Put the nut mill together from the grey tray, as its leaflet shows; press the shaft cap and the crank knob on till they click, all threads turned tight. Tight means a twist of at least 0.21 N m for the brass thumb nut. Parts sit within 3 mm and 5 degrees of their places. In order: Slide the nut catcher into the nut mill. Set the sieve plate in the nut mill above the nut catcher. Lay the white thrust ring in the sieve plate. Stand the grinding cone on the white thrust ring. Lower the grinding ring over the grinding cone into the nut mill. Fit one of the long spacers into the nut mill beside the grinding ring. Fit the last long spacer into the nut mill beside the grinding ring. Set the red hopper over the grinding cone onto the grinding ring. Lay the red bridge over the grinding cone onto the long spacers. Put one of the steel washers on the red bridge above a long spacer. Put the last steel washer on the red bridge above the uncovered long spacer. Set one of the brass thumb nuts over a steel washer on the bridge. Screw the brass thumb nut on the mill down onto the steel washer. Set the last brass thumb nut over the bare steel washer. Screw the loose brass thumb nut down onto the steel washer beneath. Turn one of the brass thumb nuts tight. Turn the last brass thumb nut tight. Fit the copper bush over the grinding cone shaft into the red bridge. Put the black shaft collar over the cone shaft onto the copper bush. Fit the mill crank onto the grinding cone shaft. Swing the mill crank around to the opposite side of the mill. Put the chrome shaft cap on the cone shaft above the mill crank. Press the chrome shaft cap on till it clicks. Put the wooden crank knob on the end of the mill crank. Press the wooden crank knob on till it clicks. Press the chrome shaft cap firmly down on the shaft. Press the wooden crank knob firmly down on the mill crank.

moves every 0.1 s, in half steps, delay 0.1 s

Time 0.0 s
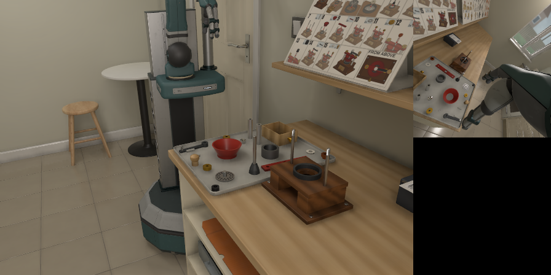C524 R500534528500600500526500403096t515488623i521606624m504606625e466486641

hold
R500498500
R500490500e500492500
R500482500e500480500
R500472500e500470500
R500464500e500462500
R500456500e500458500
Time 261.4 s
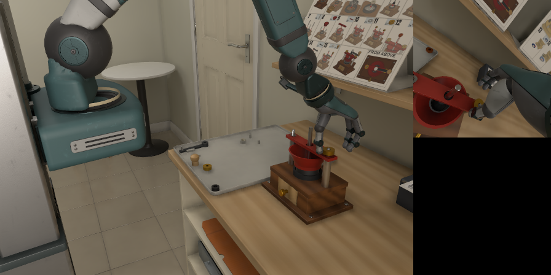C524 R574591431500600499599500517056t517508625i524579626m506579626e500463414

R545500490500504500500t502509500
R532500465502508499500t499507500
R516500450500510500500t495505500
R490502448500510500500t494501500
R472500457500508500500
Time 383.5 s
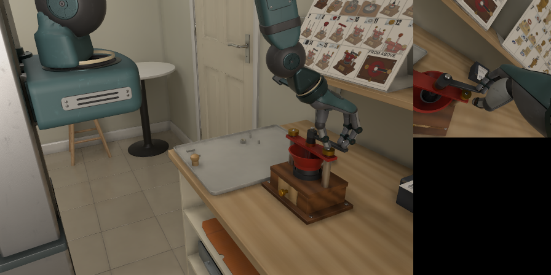C524 R567584420507600501599493509019t515530625i524564625m506565625e506451410

R502450495m500497500
R496436514500496500500t500493500i499511501m501505500
R484448546500490500500i499512501m501508500
R473478580500482500500i501504500m500506500
R468508600500478500500i501498500
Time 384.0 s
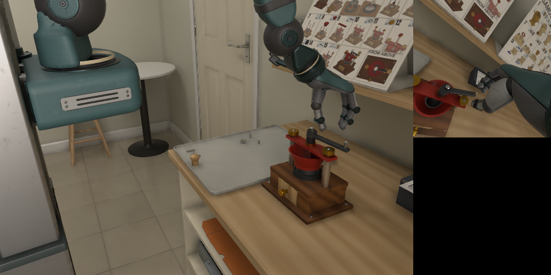C524 R564574428507600501598493516033t515524625i523574626m507570625e498443414

R465526606501476502500
R461532607501474502500i500497500
R463532606500474500500
R462534609500474500500
R462534609501476502500
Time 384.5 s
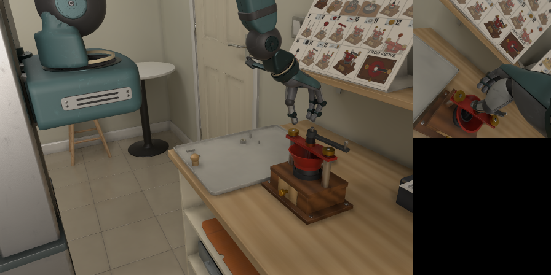C524 R554582458506600502591494540031t515523625i524570626m506570625e499448428

R462532609501476502500
R461532607501476502500
R459532608500476500500
R461532607500476500500
R461532607500476500500
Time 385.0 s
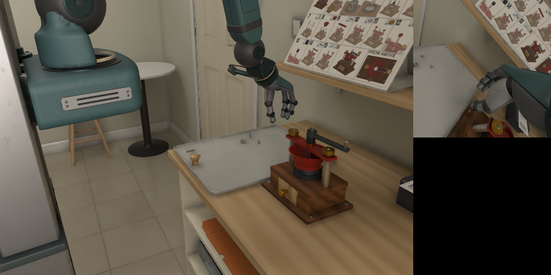C524 R545591484504600502581495559031t515523625i524570626m506570625e498456444

R461534607501478502500
R461532607501480502500
R461532607500480500500
R459534606500480500500
R461544601500482500500
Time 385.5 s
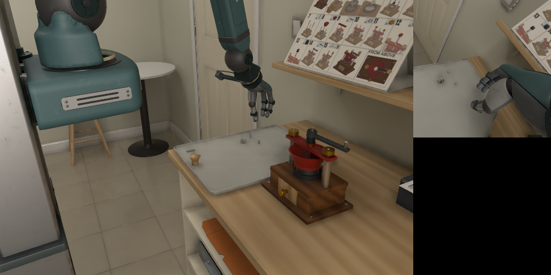C524 R536599509503600503569496572031t515523625i524570626m506570625e493466459

R467556592500484500500
R473570575502486499500
R481576549502492499500
R488570526502496499500
R493552511
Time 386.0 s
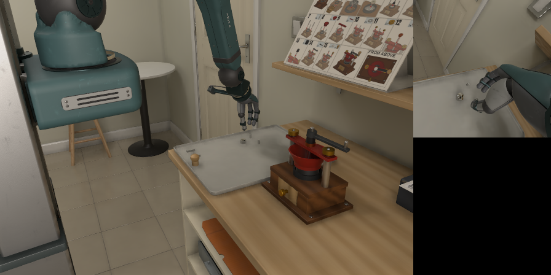C524 R530617526502600503562496579031t515523625i524570626m506570625e492484470

R497532503
R500512500500500500500
hold
hold
hold
hold
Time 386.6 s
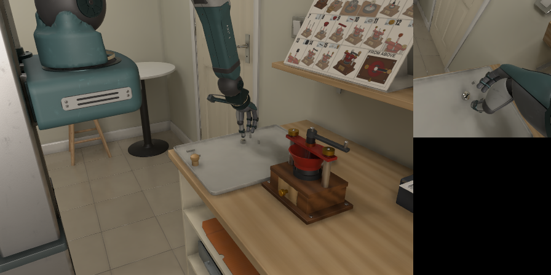C524 R530620526502600503562496579031t515523625i524570626m506570625e492488470

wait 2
R488522508500498500500
R479540514500496500500
R481544511500496500500
R492532507
R498520501
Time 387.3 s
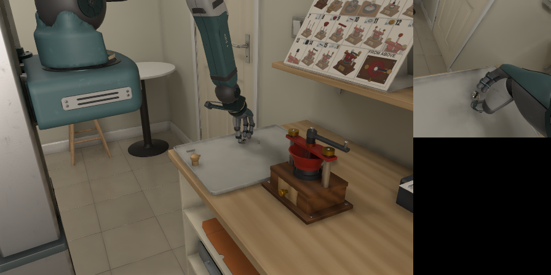C524 R527628528502600503560496580031t515523625i524570626m506570625e491495473

hold
hold
Rt500505500i500494500m500495500
hold
Rt500506500i500493500m500495500
Rt500507500i500493500m500495500
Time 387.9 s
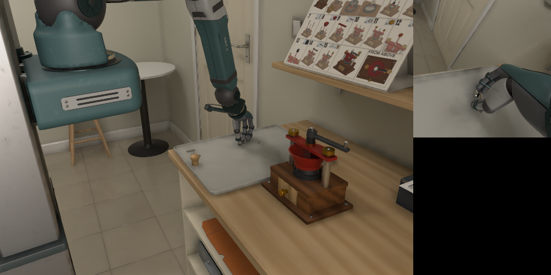C524 R527628528502600503560496580025t515525625i524565626m506566625e491496473

Ri500493500m500495500
Rt500508499i500493499m500495499
Rt500506499i500496499m500494500
Rt500503499i500499499m500495500
Rt501506498i499497499m500500499
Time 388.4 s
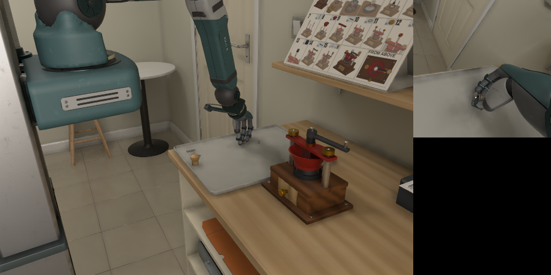C524 R527628528502600503560496580016t515527625i524558626m506559626e491496473

Rt501512497i499495498m500499498
Rt501517496i499493498m500497498
Rt502518496i499492498m500495498
Rt502516496m499494498
Ri498492497
